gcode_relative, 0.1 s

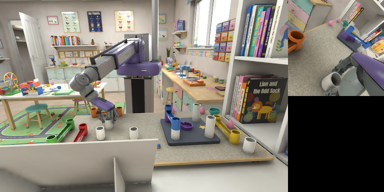R 616 10 73, 0 0 -100, -18 98 0, 38, tips 15 21 122, 24 74 123, 6 74 123, -9 31 78, -18 32 70. Base. Camera 1247 318 415, -94 -18 -30, -18 98 -2

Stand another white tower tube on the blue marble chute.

G91 G1 X0.0 Y0.0 Z0.0 A0.0 B0.0 C0.0 S27.1
M100 (thumb) 0.0 -1.2 0.0
M100 (index) 0.0 -1.7 0.0
M100 (middle) 0.0 -1.4 0.0
